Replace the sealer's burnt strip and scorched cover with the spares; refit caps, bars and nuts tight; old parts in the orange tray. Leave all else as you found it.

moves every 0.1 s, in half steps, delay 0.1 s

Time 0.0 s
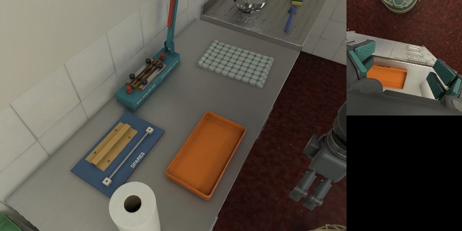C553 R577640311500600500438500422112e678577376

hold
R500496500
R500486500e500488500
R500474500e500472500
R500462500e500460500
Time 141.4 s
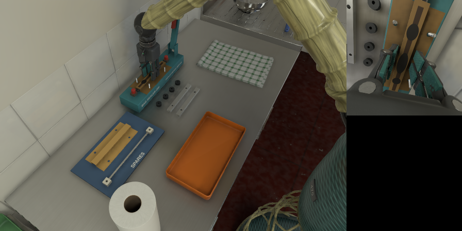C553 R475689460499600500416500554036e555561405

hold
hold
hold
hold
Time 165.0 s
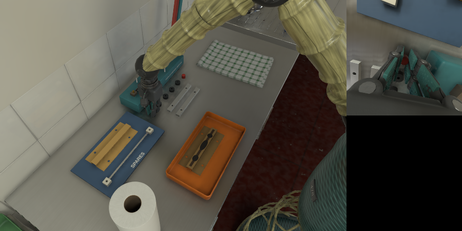C553 R478704420500600500416500554018e550559383

hold
R500492500
R500478500
R500462500
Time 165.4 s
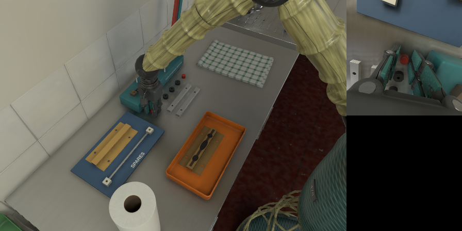C553 R478703420500600500416500554028e551558383

R502446499
R502436499e533468492
R499428498
R493434504500500500505
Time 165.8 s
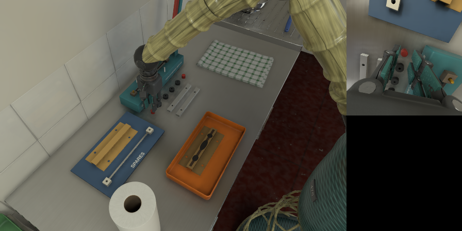C553 R478693420500600500416500554028e556553381

R484448512
R465464523
R446480538
R437492544
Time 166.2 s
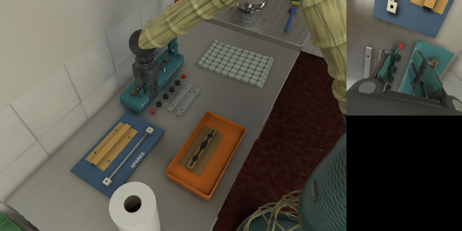C553 R474681423500600500416500554033e559551381

R441500541
R450502534
R463502524
R479502515
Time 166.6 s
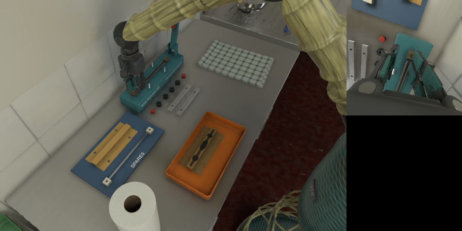C553 R462680431500600500416500554033e552558386

R491500508
R498500501
hold
hold
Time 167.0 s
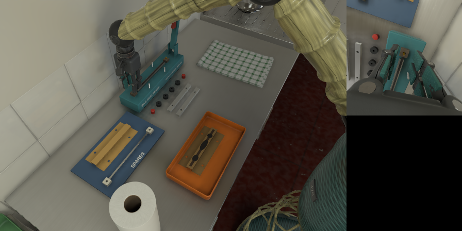C553 R459681434500600500416500554033e550561388

hold
R502518499
R502536499
R500546500
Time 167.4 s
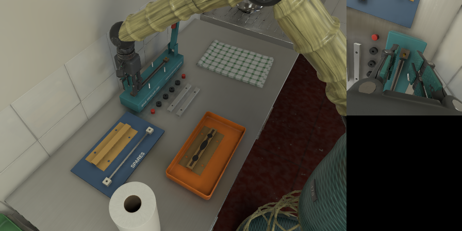C553 R459684433500600500416500554033e548562388

R500540500
R502522499
R501506497
hold
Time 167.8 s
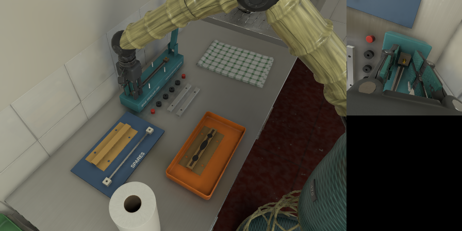C553 R459690434500600500416500554033e546565389

R500500500500500500481
hold
hold
hold
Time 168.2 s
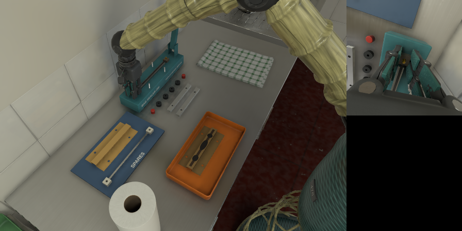C553 R459690434500600500416500554022e546565389

R501496497
R501492497
R500484500
R500474500e511488503
R500468500
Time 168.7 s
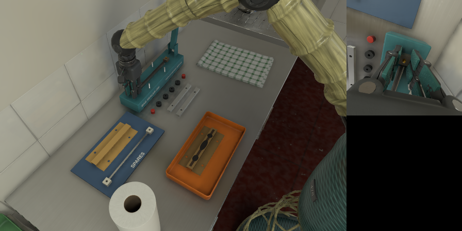C553 R459689433500600500416500554021e547564388

R502464499
R500470500
R499484498
hold
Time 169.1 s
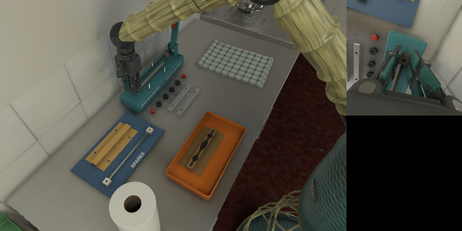C553 R459682433500600500416500554021e550561388

R500500500
hold
R504492495
R510484485
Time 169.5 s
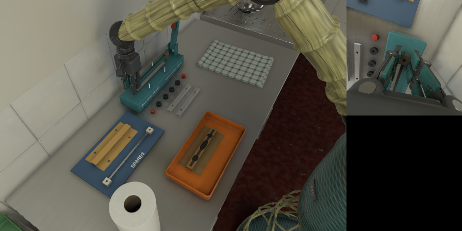C553 R459681433500600500416500554021e550561388

R520482467
R536486447
R548490428
R555494415
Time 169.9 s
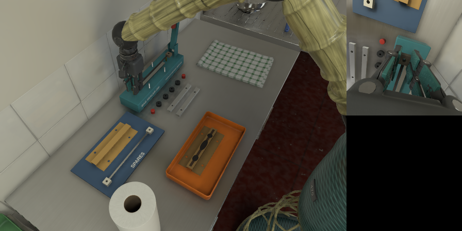C553 R464678425499600500416500554021e556553380

R558498413
R558500413499502498500
R558500413
R558498413e541468448
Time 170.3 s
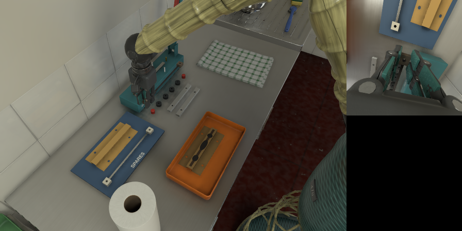C553 R475678409499600500416499554021e562547370

R559496410e544470449
R558498413e542472445
R557498416e542476445
R558500413e546474464
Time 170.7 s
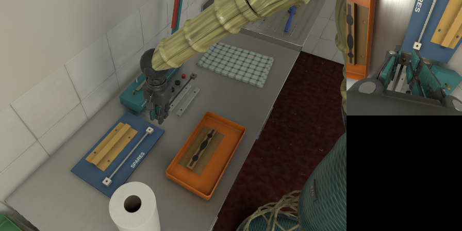C553 R488678390499600500416499555021e571540358

R558498413e550474478
R557498416e549474488
R558498413499502498500e548476495
R555498412e546476503
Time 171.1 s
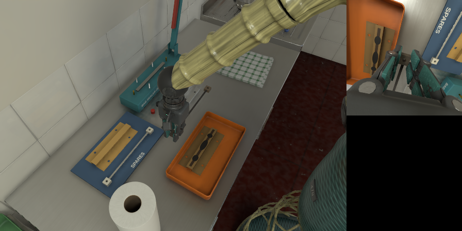C553 R501678371499600500416499555021e582535351

R556498414e543478507
R556500414e541480506
R553506420e528486509
R546520429e512494505
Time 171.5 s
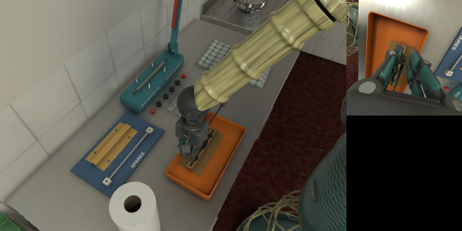C553 R513678352500600501417499556021e592530350

R533536446e488504512
R522554462e466514509
R511556480e458518499
R506548490e462518494
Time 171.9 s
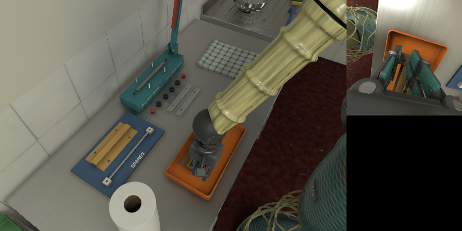C553 R521686340500600500417500555021e590531351

R504530495e475512496
R502512499
hold
hold
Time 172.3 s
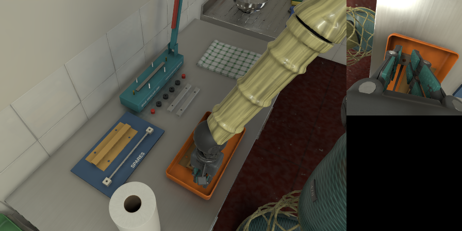C553 R522693339500600500417500555021e584534350

R499510498
R499522498
R500534500
R500538500
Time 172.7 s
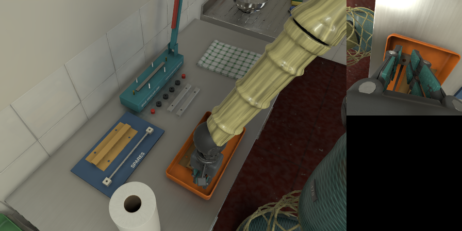C553 R522695339500600500417500555021e582535349

R502534499
R502526499
R500512500
hold
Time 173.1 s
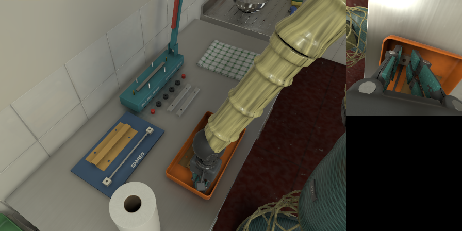C553 R522703339500600500417500555021e576538348

hold
R500500500500500500510
R500500500500500500507
hold
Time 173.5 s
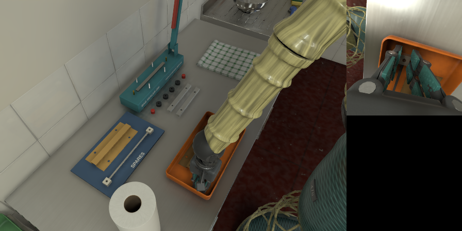C553 R522703339500600500417500555031e576539348

hold
R502498499
R500486500
R500470500
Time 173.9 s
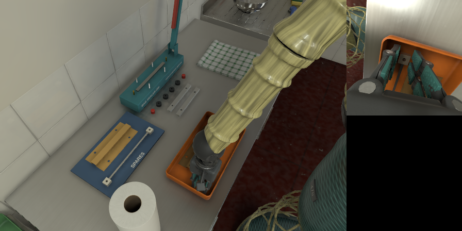C553 R522703339500600500417500555029e577538348

R500452500
R498440501500500500508e549472513
R489440504e542476517
R471446510e529484518
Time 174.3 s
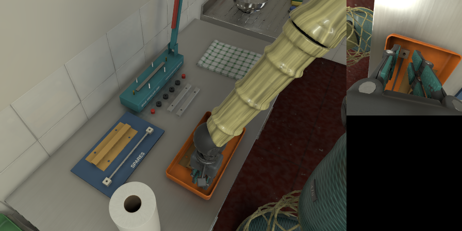C553 R522694339500600500417500556029e584534349

R447462520e499498519
R424480528e471512522
R410494532e451522519
R402498530e443528517
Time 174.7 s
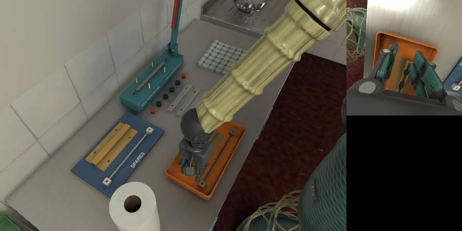C553 R512685343500600500417500555037e584533354

R400500524e440532516
R400502519e440536512
R397502514e441538507
R398500508e444540503
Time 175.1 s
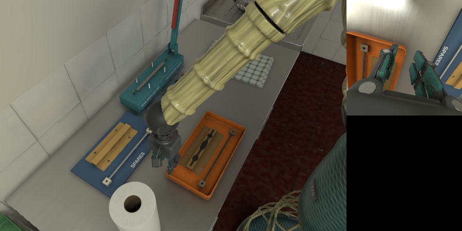C553 R490684349501600500417501555037e571540358

R398500499e443544498
R400500491e443546494
R399502485e441550490
R398502481e443554489
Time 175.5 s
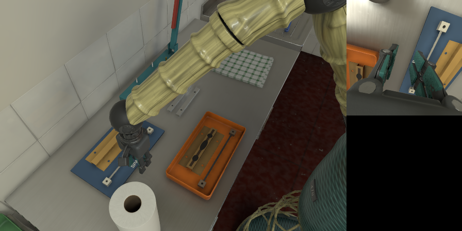C553 R468684349501600500417501555037e558550358

R405504477e446554487
R414506476e450554490
R435514480e458546504
R457524486e465538520
